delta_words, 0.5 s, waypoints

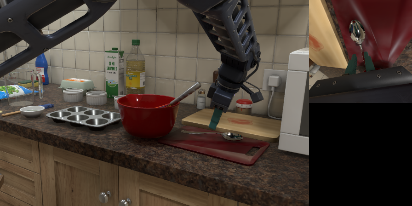R 183 256 857, -18 93 32, -40 23 -89, 22. Camera 311, 0 23 97, 100 -2 0

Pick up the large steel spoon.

R left 2 down 28 tipnear 1
